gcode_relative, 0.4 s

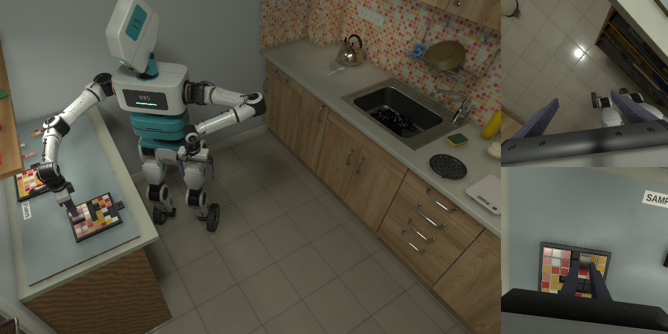R 600 -219 72, -1 0 -100, -75 -66 1, 23. L 340 270 105, 0 0 -100, 0 -100 0, 128. Base. Camera 1350 669 1256, -69 -10 -72, -15 99 1

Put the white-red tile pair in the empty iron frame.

T1 G91 G1 X15.2 Y15.1 Z-10.5 A-0.1 B0.2 C-0.3 S13.8
